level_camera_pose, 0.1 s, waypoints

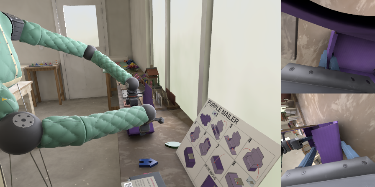R -17 487 1000, -15 64 75, 12 76 -63, 81. L -66 522 1245, 0 100 0, 19 0 -98, 9. Base. Camera 560, -1 29 96, 100 4 0
R496622500485564575512576437081 L484631561500600500519500402009 B500500500

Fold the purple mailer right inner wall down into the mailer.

R494619505485561578512579440076 L484632561500600500520500402006
